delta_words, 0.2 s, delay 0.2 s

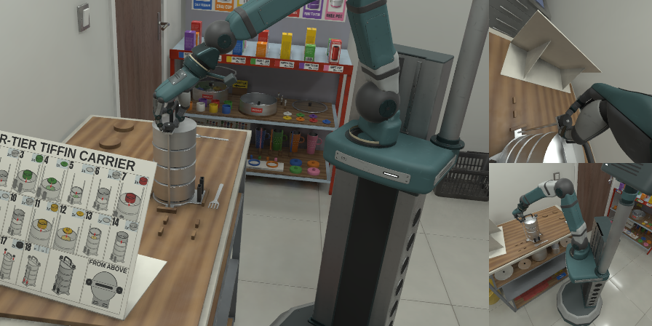R -150 472 1133, -11 98 16, -86 -1 -51, 11, tips 13 28 124, 17 64 125, 7 44 68. Base. Camera 1620, 3 45 90, 100 -6 0

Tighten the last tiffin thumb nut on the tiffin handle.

R away 4 tipnear 26 cw 35 tipright 6 close 11t501505499i500495499m500500500 B500500500
